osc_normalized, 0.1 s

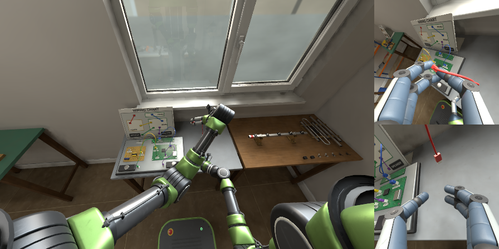R 534 -124 837, 80 19 -57, -2 -94 -34, 30, tips 0 -24 145, 12 23 146, -12 23 146. L 604 -86 1129, 42 68 -60, 36 -74 -57, 0, tips 0 7 143, 12 -14 148, -12 4 141. Base. Camera 112 -8 1668, 67 -5 -74, -7 -100 0

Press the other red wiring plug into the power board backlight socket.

[0.000, 0.000, 0.000, 0.000, 0.000, 0.000, 0.51, 0.000, 0.000, 0.000, 0.000, 0.000, 0.000, 0.000, 0.000, 0.000, 0.000, 0.000, 0.000, 0.000, 0.000, 0.000, 1.00, 0.000, 0.000, 0.000, 0.000, 0.000, 0.000, 0.000, 0.000, 0.000, 0.000, 0.000, 0.000]
